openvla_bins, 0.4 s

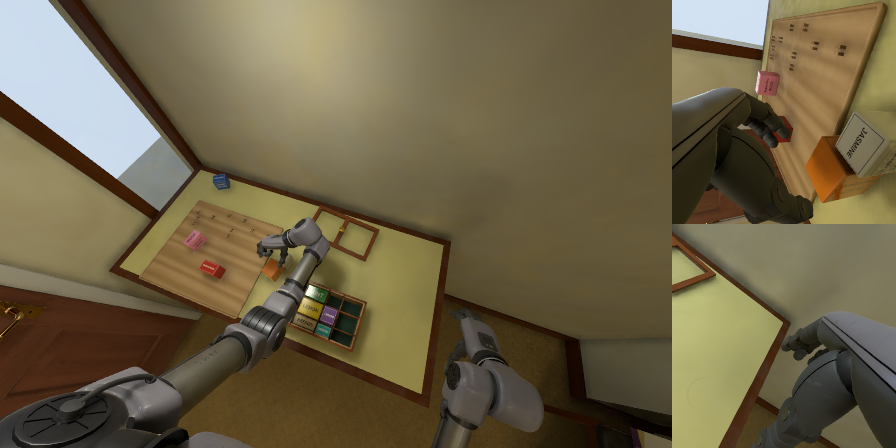R 318 301 610, 0 47 88, 34 -83 45, 96, tips 15 -12 123, 26 105 124, 5 106 125, -16 106 122, -40 102 103. L -243 131 849, -35 84 42, 84 48 -26, 66, tips 15 -6 125, 24 -87 125, 5 -87 125, -11 -40 66, -27 -38 59. Base. Camera 1783, 0 -47 -88

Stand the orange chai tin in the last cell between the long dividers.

128 128 128 128 128 128 255 128 128 128 128 128 128 128 128 128 128 128 128 128 128 128 131 138 157 128 127 127 175 128 128 128 128 128 128 128 128 128 128 128 128 128 128 128 129 128 128
